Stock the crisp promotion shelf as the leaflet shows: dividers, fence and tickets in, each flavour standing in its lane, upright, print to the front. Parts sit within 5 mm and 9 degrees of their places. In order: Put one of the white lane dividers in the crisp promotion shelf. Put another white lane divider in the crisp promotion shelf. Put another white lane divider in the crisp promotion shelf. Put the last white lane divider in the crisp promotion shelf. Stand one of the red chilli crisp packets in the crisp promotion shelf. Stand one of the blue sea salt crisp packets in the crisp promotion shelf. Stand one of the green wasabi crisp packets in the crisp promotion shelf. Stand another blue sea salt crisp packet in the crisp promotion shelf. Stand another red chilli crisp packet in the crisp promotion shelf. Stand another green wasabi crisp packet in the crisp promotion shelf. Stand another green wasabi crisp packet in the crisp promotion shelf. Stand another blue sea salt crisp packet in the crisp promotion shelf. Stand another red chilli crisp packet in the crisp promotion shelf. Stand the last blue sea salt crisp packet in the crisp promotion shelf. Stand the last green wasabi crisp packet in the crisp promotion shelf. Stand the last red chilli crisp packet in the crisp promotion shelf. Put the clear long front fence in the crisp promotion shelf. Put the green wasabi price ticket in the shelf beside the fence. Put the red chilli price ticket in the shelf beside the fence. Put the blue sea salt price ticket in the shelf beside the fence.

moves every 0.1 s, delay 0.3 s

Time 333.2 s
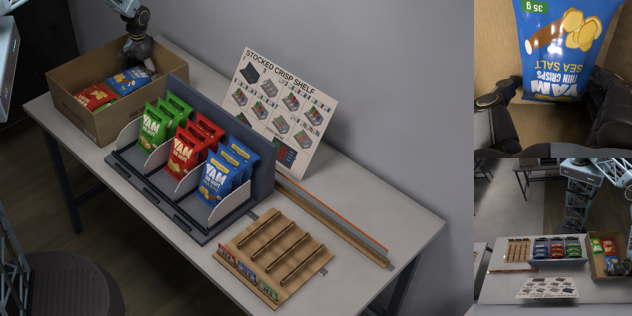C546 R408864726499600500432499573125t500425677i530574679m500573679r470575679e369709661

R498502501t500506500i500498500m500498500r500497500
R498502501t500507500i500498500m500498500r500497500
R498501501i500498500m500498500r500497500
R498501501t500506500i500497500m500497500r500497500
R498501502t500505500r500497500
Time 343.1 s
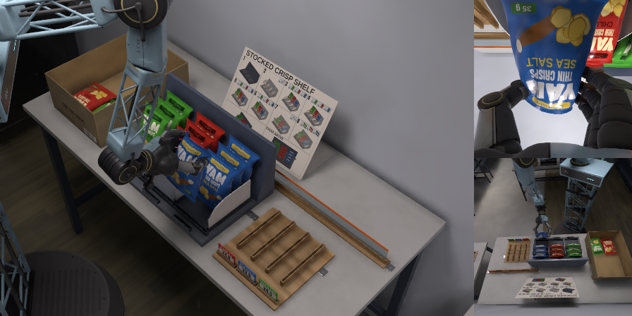C546 R468809560563548561432496573073t500451676i530550678m500548678r470548678e451666537

R509531505e503532500
R505522504e502521503
R501512502
R501505501500500500500
hold
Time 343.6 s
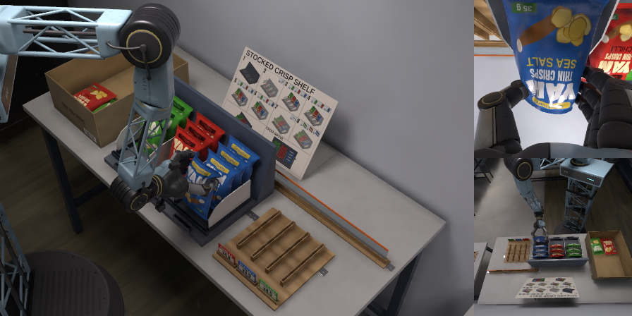C546 R475826555565542563432496573073t500451676i530550678m500548678r470548678e453684527

hold
hold
R499500501
hold
R500500500
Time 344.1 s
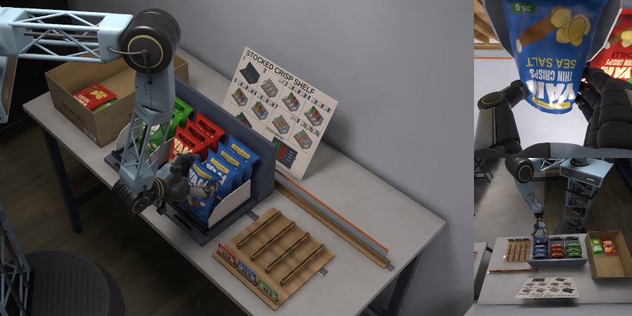C546 R476828555565542563432496573073t500451676i530550678m500548678r470548678e453688527

hold
hold
R502505502500500499500
R504511504501500498500
R504513505
R504511503
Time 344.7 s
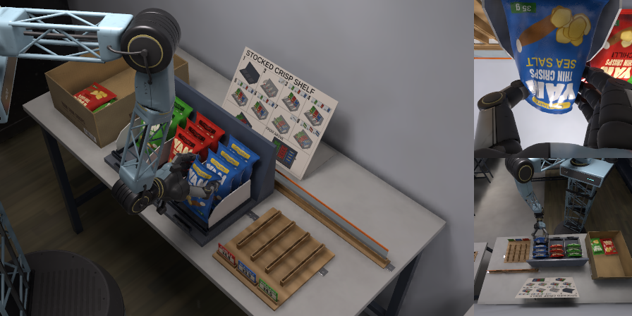C546 R476829555565542563432496573073t500451676i530550678m500548678r470548678e453688527

R501507502
R501503501t500501500
R500501500t500497500i500502500m500502500r500503500
Rt500492500i500506500m500508500r500507500
Rt500489500i500509500m500511500r500510500
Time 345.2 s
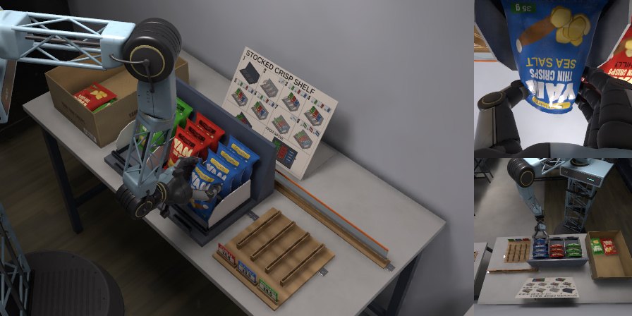C546 R477834557566541564432496573073t500451676i530550678m500548678r470548678e453694528

Rt500490500i500508500m500510500r500508500
R500500500500499500500t500492500r500505500
Ri500502500
Rt500499500
R500499500r500501500
